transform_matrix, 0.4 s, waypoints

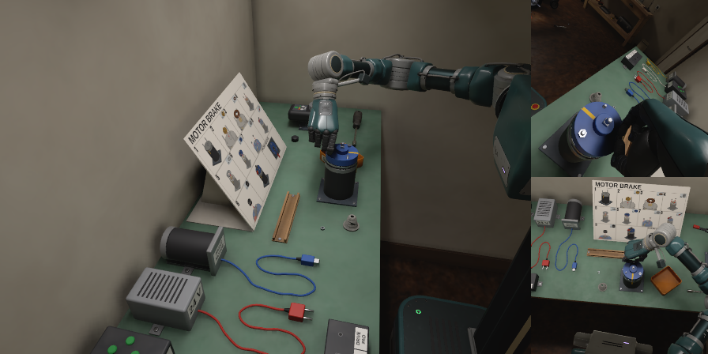R 500 -41 140, 0 -2 -100, -16 99 -2, 0, tips 16 36 106, 19 57 108, 6 44 70, -10 40 62, -21 39 56. Base. Camera 422 813 682, 23 -77 -59, -96 -26 -4
matrix: -0.988 -0.156 -0.002 0.500 -0.156 0.988 -0.017 -0.041 0.005 -0.016 -1.000 0.140; gripper: 0.000; thumb: 0.016 0.036 0.106; index: 0.019 0.057 0.108; middle: 0.006 0.044 0.070; ring: -0.010 0.040 0.062; little: -0.021 0.039 0.056
base: 0.000 0.000 0.000

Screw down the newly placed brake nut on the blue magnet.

matrix: -0.768 0.640 -0.006 0.499 0.640 0.768 0.004 -0.042 0.007 -0.001 -1.000 0.139; thumb: 0.019 0.046 0.101; index: 0.021 0.047 0.102; middle: 0.006 0.044 0.066; ring: -0.010 0.041 0.060; little: -0.021 0.040 0.054
